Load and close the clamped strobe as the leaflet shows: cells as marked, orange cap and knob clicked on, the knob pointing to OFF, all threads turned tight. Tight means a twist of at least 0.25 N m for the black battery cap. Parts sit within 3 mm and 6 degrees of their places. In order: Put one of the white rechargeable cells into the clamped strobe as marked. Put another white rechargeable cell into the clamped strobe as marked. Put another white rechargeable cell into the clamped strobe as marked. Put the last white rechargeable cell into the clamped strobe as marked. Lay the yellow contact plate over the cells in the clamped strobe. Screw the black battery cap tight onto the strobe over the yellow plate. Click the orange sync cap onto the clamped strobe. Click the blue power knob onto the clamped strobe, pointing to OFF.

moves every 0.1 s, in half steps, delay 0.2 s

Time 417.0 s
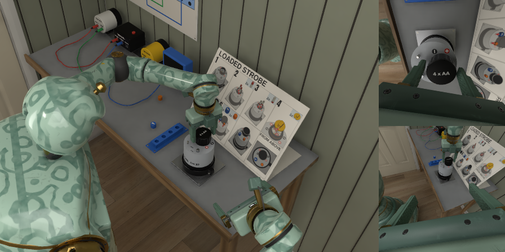C546 R532710402475553581585473544110e515722305 L513759493500600501576499565066e445705516

L498498498498392500500
L500500500498398500500
L500500500500406500500
L500498500500418500500e503540484
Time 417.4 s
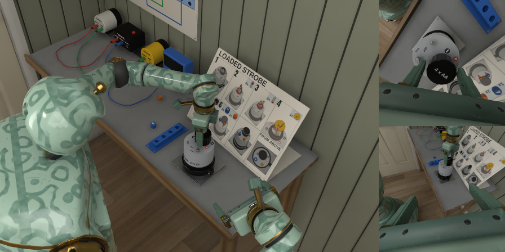C546 R532710402475553581585473544110e515722305 L513759493500600501510499600066e445710514

L498498500500450500500
L498500500500482500500
L500500500500498500500
hold
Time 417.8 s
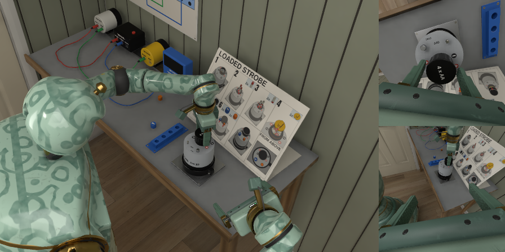C546 R532710402475553581585473544110e515722305 L513759493500600501471499596066e445715512

L498498500500500500460
L498498500500500500460
L500500500500500500460
L500498502500500500490
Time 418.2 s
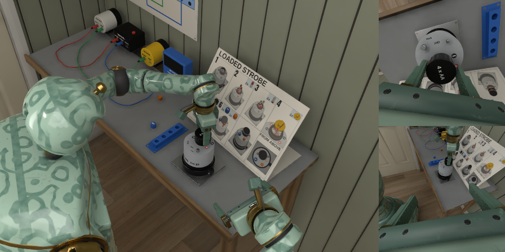C546 R532710402475553581585473544110e515722305 L513759493500600501471499596056e445715512

L500500502500508500490
L500500502502546500490
L500500502502588500500
L500500502502608500500
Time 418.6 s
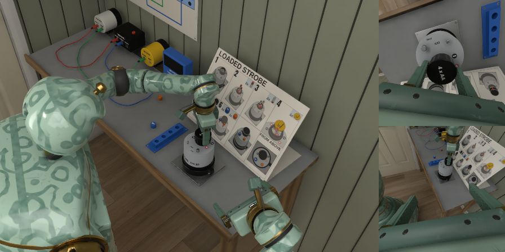C546 R532710402475553581585473544110e515722305 L513759493500600501484499599056e445715512

L500500502502612498500
L500500502502614498500
L500500502502612498500
L500500502502612498500
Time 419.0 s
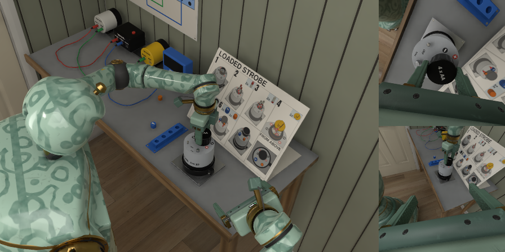C546 R532710402475553581585473544110e515722305 L513759493499600500560500580056e445709514

L500500502502612498500
L500500500500612498500
L500500500500612498500
L500500500500612496500
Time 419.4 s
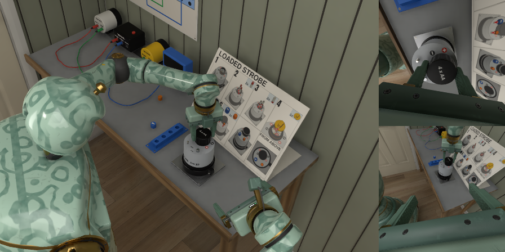C546 R532710402475553581585473544110e515722305 L513759493499600501599501510056e446704516

L500500500500614496500
L500500498500612496500
L500500498498612496500
L500500498498614498500
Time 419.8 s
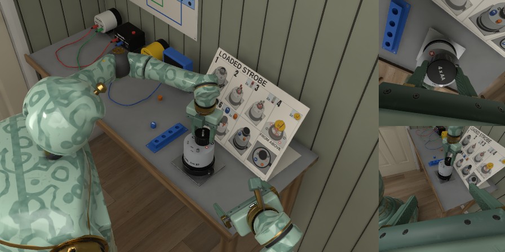C546 R532710402475553581585473544110e515722305 L514759493499600501575502434056e446699516

L500502498498612498500
L500502498498612498500
L498502498498612498500
L498502498498612498500
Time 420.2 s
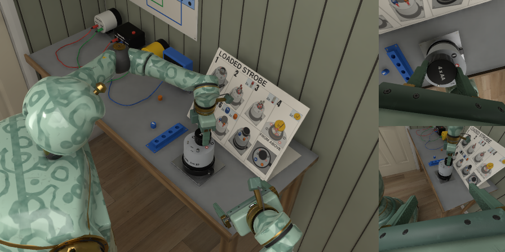C546 R532710402475553581585473544110e515722305 L514759493499600502503502400056e447695516

L498502498498612500500
L498502496498614500500
L498502496498612500500
L498502496498612500500
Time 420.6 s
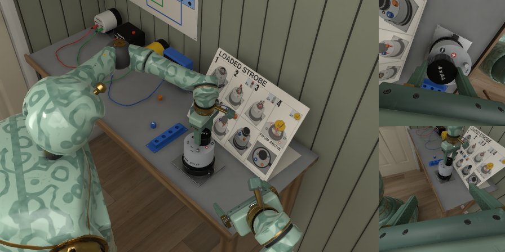C546 R532710402475553581585473544110e515722305 L514759493500600502428501430056e447691517

L498502496498612502500
L496502498498614502500
L496502498498612502500
L496502498498612502500
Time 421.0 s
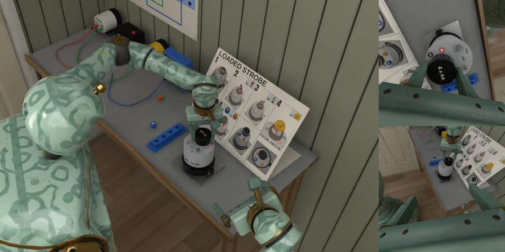C546 R532710402475553581585473544110e515722305 L514759493500600502400500506056e447688517

L496502496500610502500
L496502496500594502500
L496502496500574502500
L496502498500556502500
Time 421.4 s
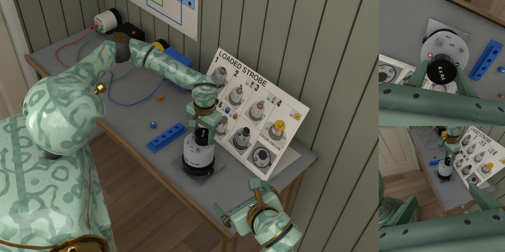C546 R532710402475553581585473544110e515722305 L514759493500600501432499574056e448685516

L496502498500544502500
L496502498500532502500
L496502496500524502500
hold
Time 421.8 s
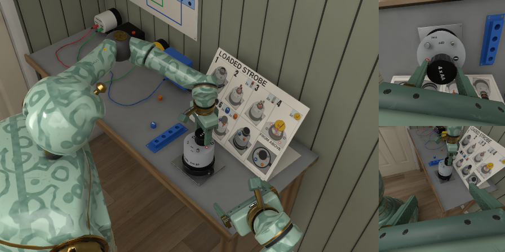C546 R532710402475553581585473544110e515722305 L514759493500600501460499591056e448684516

hold
hold
L498498500500500500500
hold
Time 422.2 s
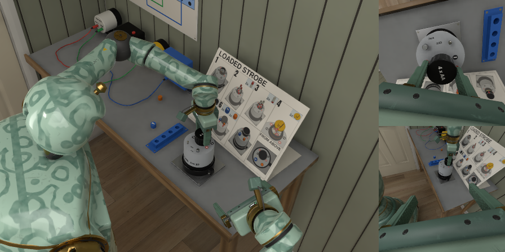C546 R532710402475553581585473544110e515722305 L514759493500600501464499593056e448684516

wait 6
L498500500500500500510
L498500498500502500509
hold
L498500498
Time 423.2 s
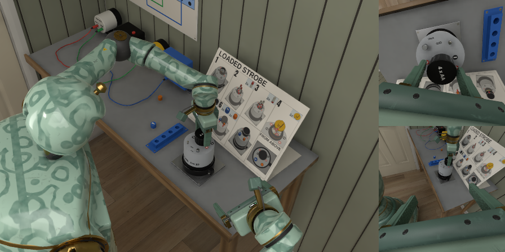C546 R532710402475553581585473544110e515722305 L513759493500600501465499594065e448684516

hold
L498496498
L500488500500498502500
L498470502500492502500
L494456510500482502500
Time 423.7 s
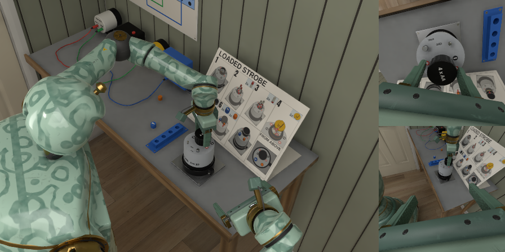C546 R532710402475553581585473544110e515722305 L513758493500600501465499594065e448684516

L482456531498456504500
L471470555496430506500
L462486574494412508500
L458498582492406508500
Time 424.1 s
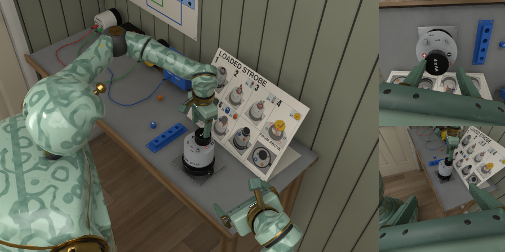C546 R532710402475553581585473544110e515722305 L510750499497600499438499579065e443681518

L456506584492404506500
L456512584490404504500
L456516584490404504500
L458518582490406502500
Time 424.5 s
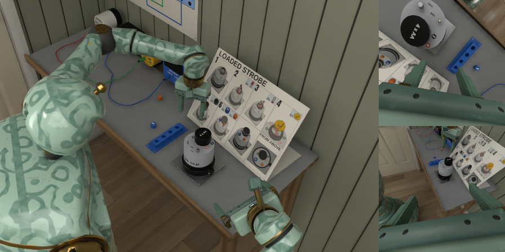C546 R532710402475553581585473544110e515722305 L501751517498599490402500520065e431684523

L460520580490406500500
L460520580492406498500
L458524580492406496500
L458526580494406494500
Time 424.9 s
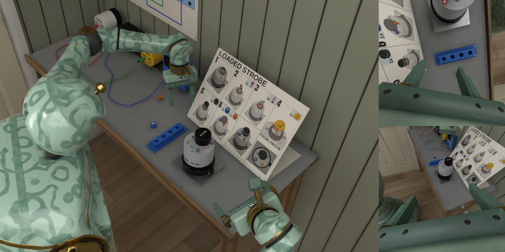C546 R532710402475553581585473544110e515722305 L492756534507598484412499452065e419688526

L460528578494406492500
L462530576494406492500
L460532576496408492500
L462534574498408492500
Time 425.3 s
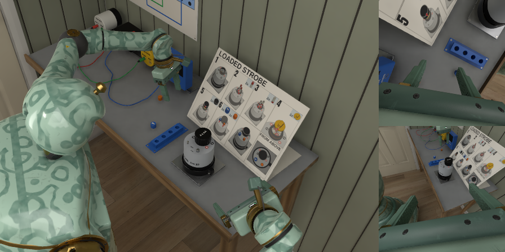C546 R532710402475553581585473544110e515722305 L484762551522597490463499407065e408691526

L462538574500406492500
L465540568502410492500
L469544559502418492500
L476544547504428494500e504504500
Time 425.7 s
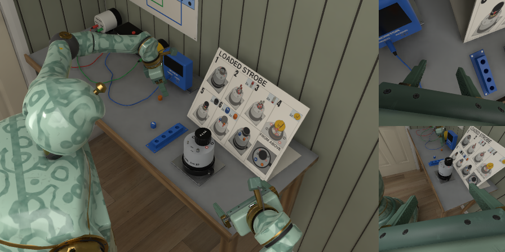C546 R532710402475553581585473544110e515722305 L476770567529595508529499404065e402693526

L484540531504444496500
L493532518504458496500
L496520506502476498500
L498506500
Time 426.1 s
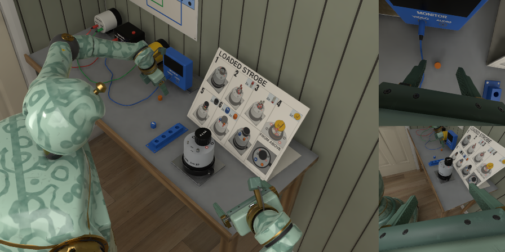C546 R532710402475553581585473544110e515722305 L472778575526594523567500425065e403695526

hold
hold
L496514500500500500469
L494528500
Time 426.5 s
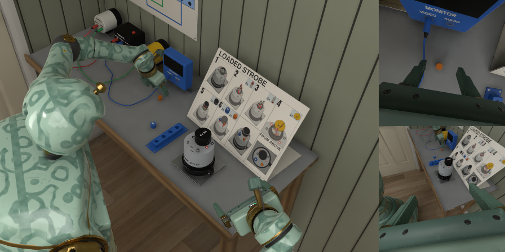C546 R532710402475553581585473544110e515722305 L472779575526593525569500428065e404695526

L496538500
L496538500
L496532500
L498522498
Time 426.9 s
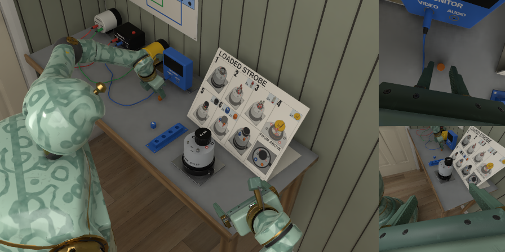C546 R532710402475553581585473544110e515722305 L471786575526593525569500428034e406698526

L500512498
hold
hold
hold
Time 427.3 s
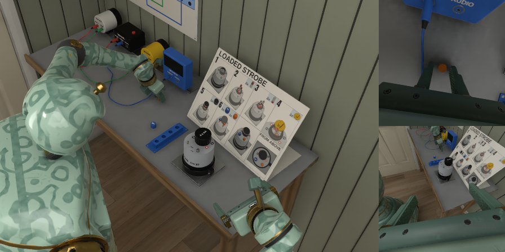C546 R532710402475553581585473544110e515722305 L471790575526593525569500428034e407699526

L498498500500500500475
hold
hold
hold
L502488496
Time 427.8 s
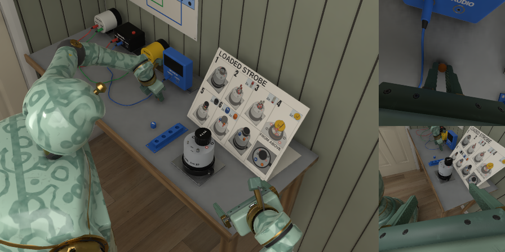C546 R532710402475553581585473544110e515722305 L471790575526593525569500428017e407699526

L503470488500502500500
L507456470
L513452447500504500500
L517452429500506502500
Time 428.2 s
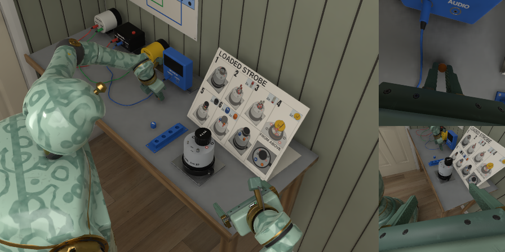C546 R532710402475553581585473544110e515722305 L471786573526593525569500427017e404697526

L522452415500506502500
L524452409500504500500
L524454407500504500500
L527458405500506500500
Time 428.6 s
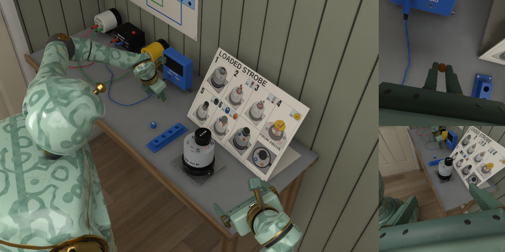C546 R532710402474553581585473544110e515722305 L475776557526593524566501425017e398693525

L527462403500506502500
L529462403498506502500
L529462403498506500500
L531464403500506500500e532492506
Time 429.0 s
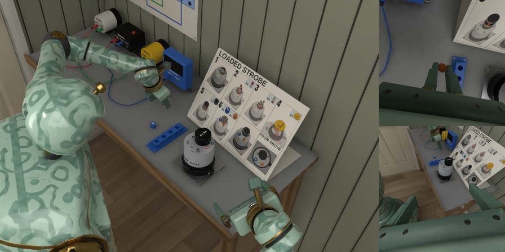C546 R532710402474553581585473544110e515722305 L481767538527593524564501423017e398692526

L531468403
L533468403500504502500
L533470405500506502500
L535472406500506500500
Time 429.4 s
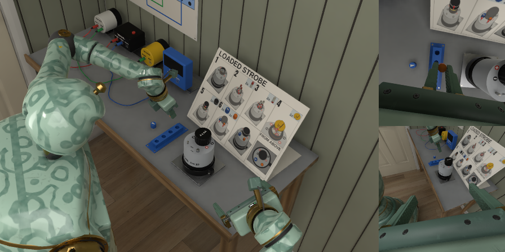C546 R532710402475553581585473544110e515722305 L488760517528593523561501421017e407691526

L539476406500506500500
L542480408498506500500
L546484410498506500500
L546492422500504500500e589496478
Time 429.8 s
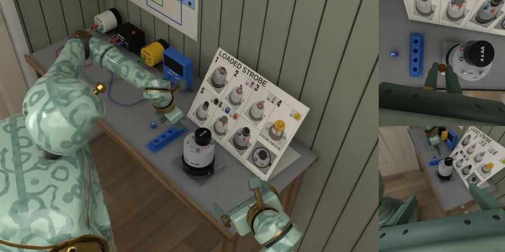C546 R532710402475553581585473544110e515722305 L496754497529593522558501418017e424691525

L547504440500504500500e581496474
L542514462e557506479
L531522483
L518520497500502500500
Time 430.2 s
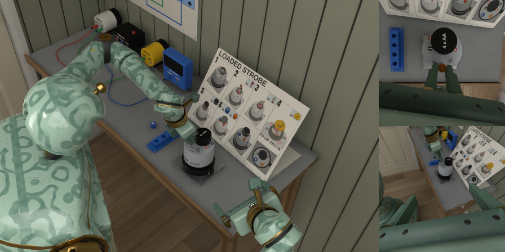C546 R532710402475553581585473544110e515722305 L506754482529593521555502417017e440691520

hold
hold
hold
hold
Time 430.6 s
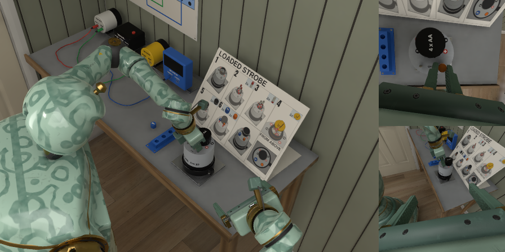C546 R532710402475553581585473544110e515722305 L509757481529593521554502416017e442693519

L500502500
L502506498498500498500
L502510498
L500512500
L498514500
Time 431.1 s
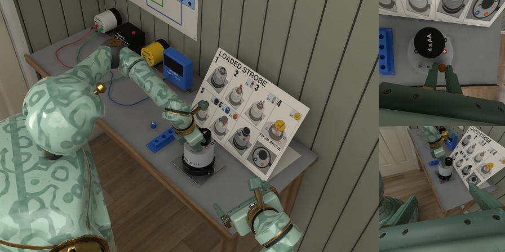C546 R532710402475553581585473544110e515722305 L510758481530593520554501416017e442694519

L498514500
L500514500
L500508500
hold
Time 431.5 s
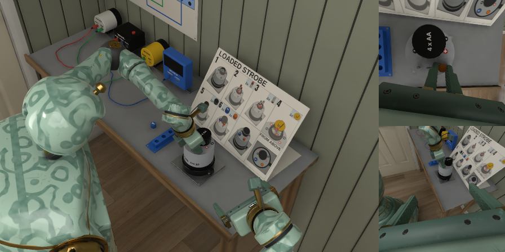C546 R532710402475553581585473544110e515722305 L510761481530593520554500416017e442695519

hold
hold
L498512500
L498518500
L498522500
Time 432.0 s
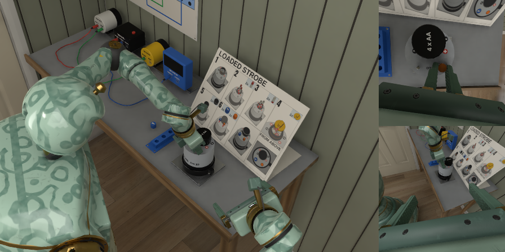C546 R532710402475553581585473544110e515722305 L510761481531593520554500416017e442695519

L500524500
hold
hold
L500514502
L500506502
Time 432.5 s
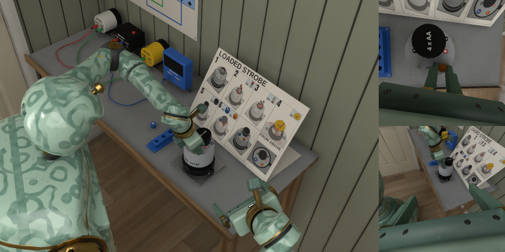C546 R531710401475553581585473544110e515722305 L509761481531593521554500416017e442696519

L500500500
L500496500
hold
hold
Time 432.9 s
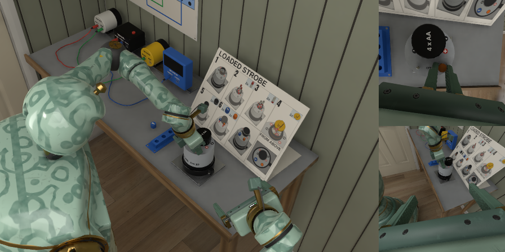C546 R532710402475553581585473544110e515722305 L509761481530593519554500416017e442696519

L500498500
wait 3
L498498500500500500527
L500496500
L498496500
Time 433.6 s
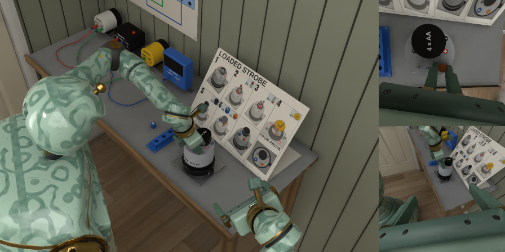C546 R532710402475553581585473544110e515722305 L510761481530593519554500416020e442695519

L498498500502498500500
L498498500
L500496500
L496488500
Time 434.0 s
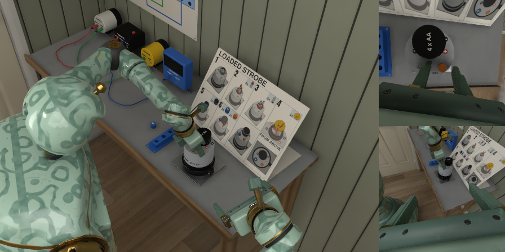C546 R532710402475553581585473544110e515722305 L509760481530593520555500416044e442695519

L488472495
L474464499500496502500
L451468514500494502500
L436482535500492502500
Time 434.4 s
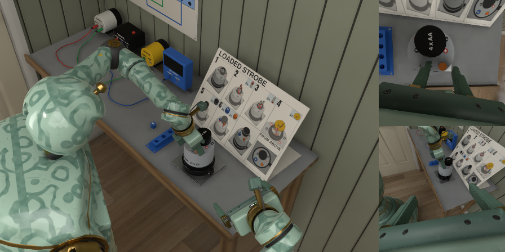C546 R532710402475553581585473544110e515722305 L508756480530593520555500416044e441693520

L429498559500488500500
L430512573498488502500
L436522579498488502500
L444528581500488502500
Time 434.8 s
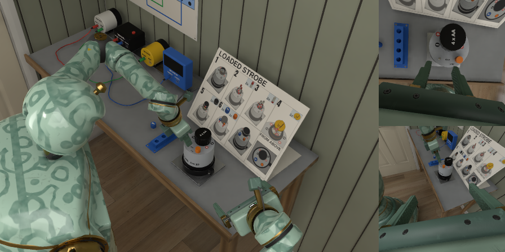C546 R532710402474553581585473544110e515722305 L495754489528593522561500421044e423691525

L448532584500488502500
L450534584500488500500
L450536584500488500500
L452540584498488500500
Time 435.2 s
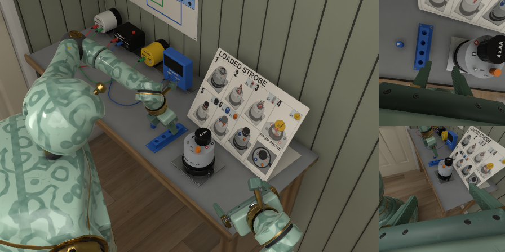C546 R532710402475553581585473544110e515722305 L483760507525594523567500426044e405692526

L456542582498488502500
L460544576500488502500
L465542566500488500500
L473540555500490500500
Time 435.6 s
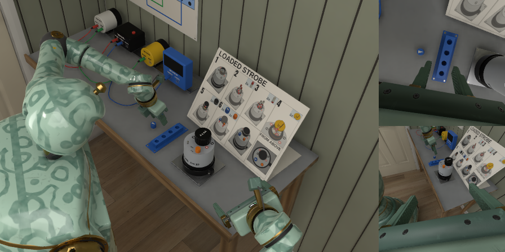C546 R532710402475553581585473544110e515722305 L473769525522595524573500432044e394692525

L480538539500492500500
L489530523
L496514510500498500500
hold
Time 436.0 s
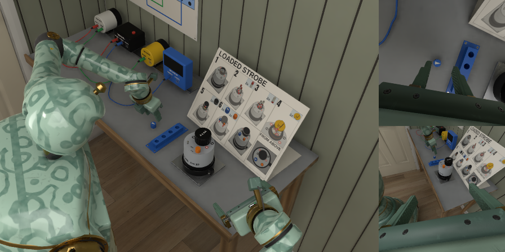C546 R532710402475553581585473544110e515722305 L468778535520595525578500437044e393692525

hold
hold
L498516500500500500494
L496532500
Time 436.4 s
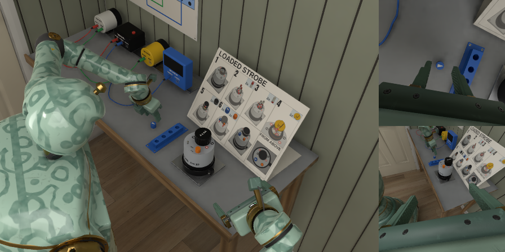C546 R532710402475553581585473544110e515722305 L468779536520595525578500437044e393693525

L496540498
L498540498
L498534498
L498524500
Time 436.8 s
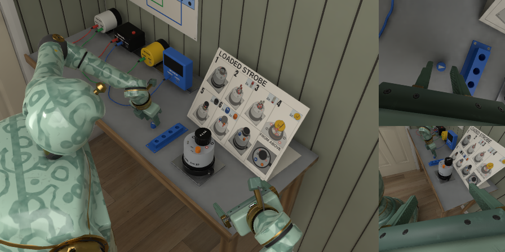C546 R532710402475553581585473544110e515722305 L467786536520595525578500437038e396695525

L498512500
L500504500
hold
hold
